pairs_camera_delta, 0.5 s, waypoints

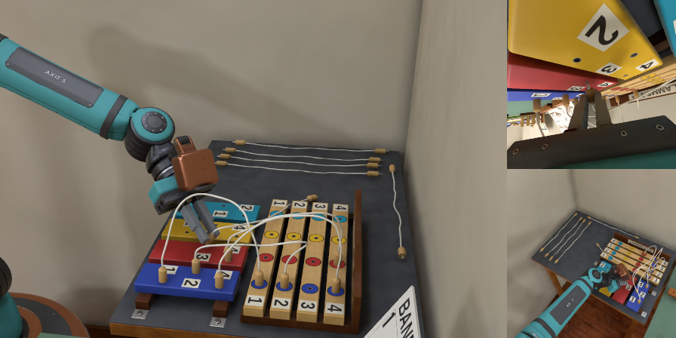R -82 116 1087, 52 81 -27, 76 -29 59, 13. Base. Camera 642, 0 -90 -43

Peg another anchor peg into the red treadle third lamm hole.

position x=-2 y=+7 z=+5 rotation rx=+0.4 ry=-0.9 rz=+0.1 grip=-13 | base forward=+0 left=+0 turn_left=+0.0
